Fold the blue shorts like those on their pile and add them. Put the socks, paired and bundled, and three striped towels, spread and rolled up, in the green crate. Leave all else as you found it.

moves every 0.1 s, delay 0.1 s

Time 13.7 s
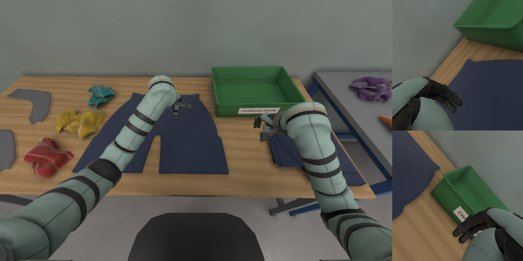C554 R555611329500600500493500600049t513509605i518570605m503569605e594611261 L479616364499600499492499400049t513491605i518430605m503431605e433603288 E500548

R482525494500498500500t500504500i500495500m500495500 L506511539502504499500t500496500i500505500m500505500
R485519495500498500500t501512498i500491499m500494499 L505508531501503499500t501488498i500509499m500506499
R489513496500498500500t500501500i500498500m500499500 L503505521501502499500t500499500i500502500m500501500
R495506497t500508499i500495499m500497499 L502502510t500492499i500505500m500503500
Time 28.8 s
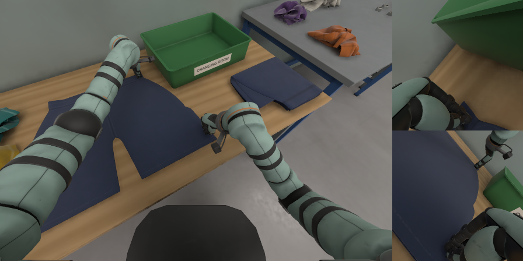C560 R509616316500600500441500581000t512537603i519542606m503541605e570616261 L433617392500600500543500410000t511457602i518462604m503463604e427579298 E500548

R500500499t501507497i499493497m500495498
Rt504522488i498483491m501490495
R500501500t506533478i496475485m502486492
R501501500t507534477i496475484m502487492 L500501498
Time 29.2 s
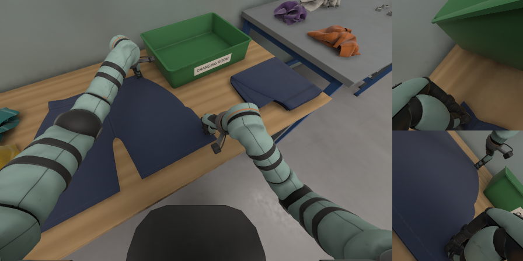C560 R509617316500600500441500581000t511539602i518539604m503539605e570616261 L433617392500600500543500410000t511456602i518462604m503463604e427579298 E500548

R501501499t508532478
R500501499i497479486 L500500498
hold
R500501499
hold
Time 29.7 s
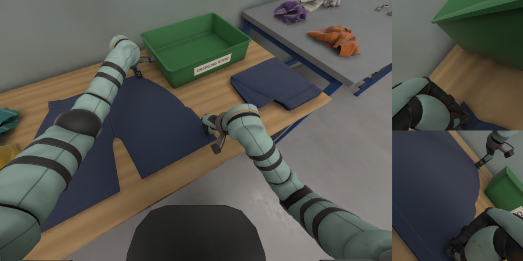C560 R509618317500600500441500581000t511541602i518536603m503539605e570616261 L433617393500600500543501410000t511456602i518462604m503464604e427579298 E500548

L500501499
Rm502487492 Lt507472480i497521486m501506496
hold
R500500499
